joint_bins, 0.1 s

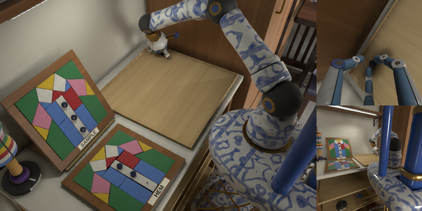R joints 20 59 30 70 -66 63 -72, 671 -168 25, 12 -51 -85, -19 83 -52, 27, tips 0 -23 146, 19 10 145, -19 10 146. Torso joints 527. Base. Camera -59 680 845, 46 -51 -73, -75 -66 -1

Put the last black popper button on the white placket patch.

128 128 128 128 128 128 128 68 128 128 128 128 128 128 128 128 128 128 128 128 128
